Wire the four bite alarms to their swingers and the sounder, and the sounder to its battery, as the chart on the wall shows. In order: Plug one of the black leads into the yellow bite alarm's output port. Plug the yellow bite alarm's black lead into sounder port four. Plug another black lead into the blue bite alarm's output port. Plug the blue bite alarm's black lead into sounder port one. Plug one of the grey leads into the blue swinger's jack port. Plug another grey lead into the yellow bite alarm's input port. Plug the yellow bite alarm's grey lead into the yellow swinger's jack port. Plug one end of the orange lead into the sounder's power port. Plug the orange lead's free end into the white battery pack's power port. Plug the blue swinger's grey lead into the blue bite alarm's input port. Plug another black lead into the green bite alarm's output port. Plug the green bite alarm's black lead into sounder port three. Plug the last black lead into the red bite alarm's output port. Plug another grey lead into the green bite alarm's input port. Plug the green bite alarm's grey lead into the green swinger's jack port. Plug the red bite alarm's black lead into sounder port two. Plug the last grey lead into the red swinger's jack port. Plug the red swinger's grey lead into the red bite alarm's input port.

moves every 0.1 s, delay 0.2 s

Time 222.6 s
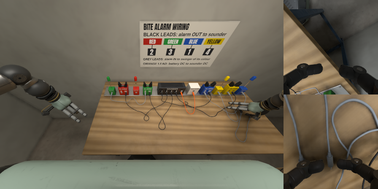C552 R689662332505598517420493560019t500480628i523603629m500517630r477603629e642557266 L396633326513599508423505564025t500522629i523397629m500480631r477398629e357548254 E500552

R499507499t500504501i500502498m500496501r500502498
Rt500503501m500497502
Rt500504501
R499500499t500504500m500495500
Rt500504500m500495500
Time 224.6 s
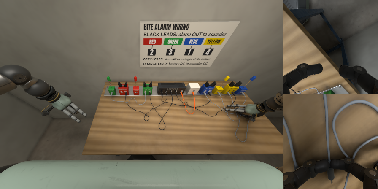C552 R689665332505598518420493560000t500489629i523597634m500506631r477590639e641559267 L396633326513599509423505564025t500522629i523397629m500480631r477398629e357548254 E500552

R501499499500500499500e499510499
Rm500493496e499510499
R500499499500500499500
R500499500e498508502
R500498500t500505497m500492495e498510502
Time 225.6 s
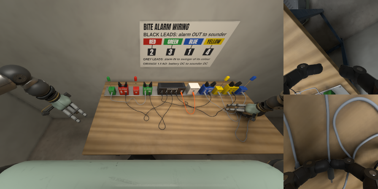C552 R689665332505598518420493560000t500489629i523595636m500506631r477592638e640566266 L396633326513599509423505564025t500522629i523397629m500480631r477398629e357548254 E500552

R500499499t500508495i500493504m500487492r500494503e497508503
Rm500487491r500495503e497509502
R500499499t500509495m500486491
Rt500509494i500495503m500485490e496509502
R501499500t500510494m500484489
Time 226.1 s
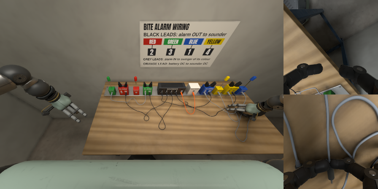C552 R689665332505598518421493561000t500489629i523592637m500506631r477585642e639570267 L396633326513599508423505564025t500522629i523397629m500480631r477398629e357548254 E500552

R501496498500500499500r500501499e499506499
R500485497t500511493i500496503m500483488
R498471494
R493456491500499500500i500496503r500499500
R486453486500498501500t500508495i500494503m500486491r500496502
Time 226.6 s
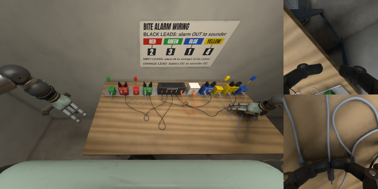C552 R689659331505598517421494561000t500490629i523588639m500506631r477585641e641570263 L396633326513599508423505564025t500522629i523397629m500480631r477398629e357548254 E500552

R473470483500497501500i500493504r500495503
R461488481500496502500t500510494i500493503m500484489
R452496478500495503500t500511492m500481486r500497502
R445498474500495504500t500512492
R441500471499495505500i500500501m500480485
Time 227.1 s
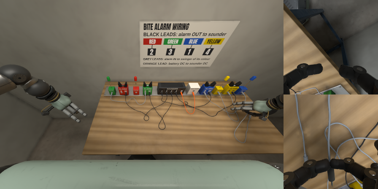C552 R674645322504598518417493556000t500490629i523579644m500506631r477580644e647551244 L396633326513599508423505564025t500522629i523397629m500480631r477398629e357548254 E500552

R441500471500494505500t500513491i500502500m500479484r500501499
R442500471500494504500
R444500472500495504500t500514490m500478483
R443499474500495504500t500513491i500499500m500479484r500499500
R442499476499494504500m500480485r500498501
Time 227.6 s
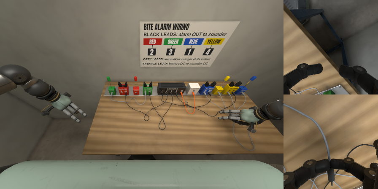C552 R643645308496599517413489547000t500490629i523581644m500506631r477580644e645530234 L396633326513599508423505564025t500522629i523397629m500480631r477398629e357548254 E500552

R442499479499494504500t500511493i500498501m500482487r500498501
R440499481500494504500t500510494i500497501m500484489r500498501
R441499485499494503500t500507495m500487492r500498501
R439500487499493503500
R440500491499493503500
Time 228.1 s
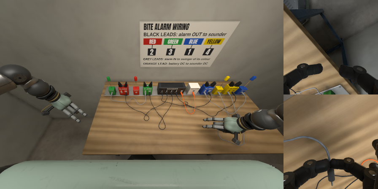C552 R611645297489598515409484537000t500490629i523577645m500506631r477578645e644528233 L396633326513599509423505564025t500522629i523397629m500480631r477398629e357548255 E500552

R438499494499494504500i500501500
R443499498499494503500
R448499501499494503500
R454500503499495502500
R460500504499496501500e486579530
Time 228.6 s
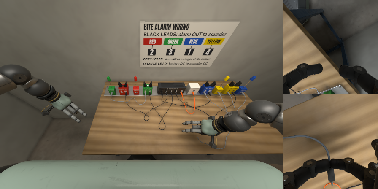C552 R579645295482598511406479526000t500489629i523578645m500506631r477577645e647552244 L396633326513599508423505564025t500522629i523397629m500480631r477398629e357548254 E500552

R467500505499496501500t500508495m500486491r500501500e484560529
R471500504499497502500t500510494m500484489e484529532
R471499504499497501500t500508496i500499500m500487492e489509537
R468499506499497501500e485504544
R464499510499496501500e481504548
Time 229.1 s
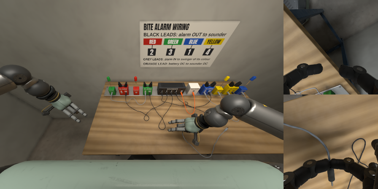C552 R559645298478597508405477520000t500489629i523577645m500506631r477578645e640576261 L396633326513599509423505564025t500522629i523397629m500480631r477398629e357548254 E500552

R459499513499496502500t500508495i500501500e474504551
R453500519499495502500e468500555
R449500524499495503500e462492556
R447500530499495503500m500486491e460482555
R451501533499495502500t500510494m500484489e458475550
